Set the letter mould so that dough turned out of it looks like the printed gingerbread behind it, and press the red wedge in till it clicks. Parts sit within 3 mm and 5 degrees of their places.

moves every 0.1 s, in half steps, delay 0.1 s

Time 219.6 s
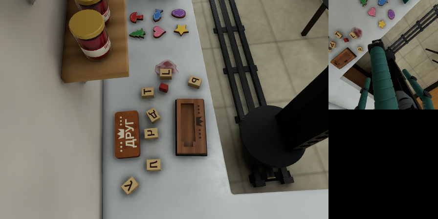C566 R545619414500600500489500599128e602546401

hold
B500501505
B500505518
B500510535
B500515550
B501518560
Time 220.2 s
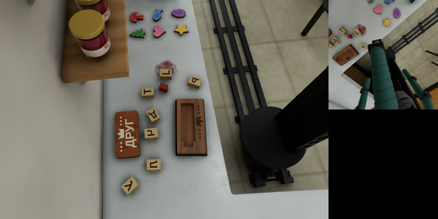C566 R542619403500600500482500598128e601546395

B502520564
B503519564
B504517559
B503514548
B502509534
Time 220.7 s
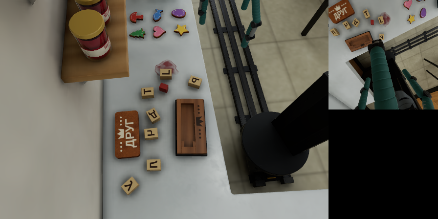C566 R540619357500600501458500591128e599546363

B502504517
hold
hold
hold
hold
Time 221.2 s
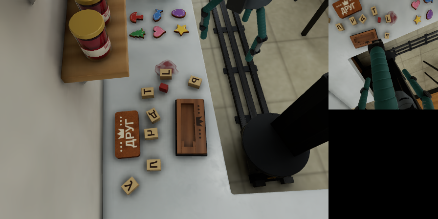C566 R540619353500600500455500590128e599546360

hold
hold
hold
hold
hold
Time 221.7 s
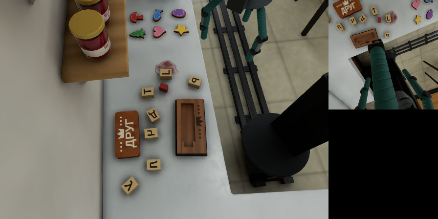C566 R540619352500600500455500590128e599546360

R492514506500500500460
R479534512499500502460
R465554522499500502460
R455568527501498503460
R451578532501498503460
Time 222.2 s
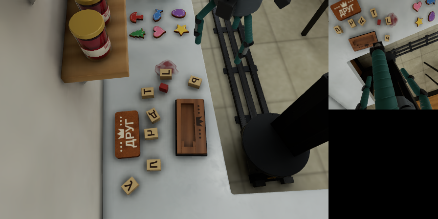C566 R534630356500600500455499589109e592549361

R449582531499498504460
R446582532498498506460
R446582534500498506463
R446584534
R446584532500500506500
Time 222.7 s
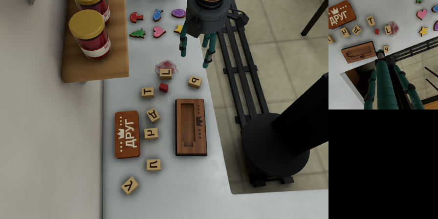C566 R520653365498600500453499588064e577560365

R446582532500498506500
R446580532500498506500
R446582534
R446584532500498506500
R445584532
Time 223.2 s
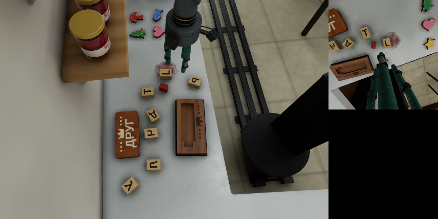C566 R506676374495600500452498588054e563577370

R445582532502498507500
R450574529
R457562525
R471542517501498504500
R482524511
